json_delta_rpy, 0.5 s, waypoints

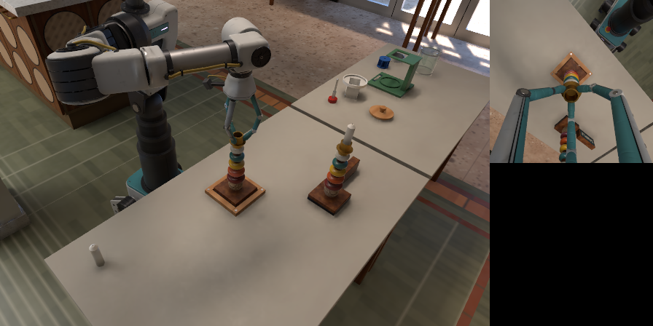R 496 -126 241, 0 0 -100, -8 100 0, 26, tips 0 -20 199, 17 10 199, -17 9 200. Base. Camera 912 -789 864, -37 63 -68, 84 54 5

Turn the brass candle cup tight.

{"arm": {"position": {"x": 0.6, "y": 0.3, "z": 0.0}, "rotation": {"roll": -0.1, "pitch": 0.1, "yaw": -17.6}, "grip": 0.06, "thumb": {"thumb_x": 0.0, "thumb_y": 12.2, "thumb_z": -3.1}, "index": {"index_x": -16.0, "index_y": -7.0, "index_z": -6.0}, "middle": {"middle_x": 14.8, "middle_y": -10.3, "middle_z": -6.1}}}
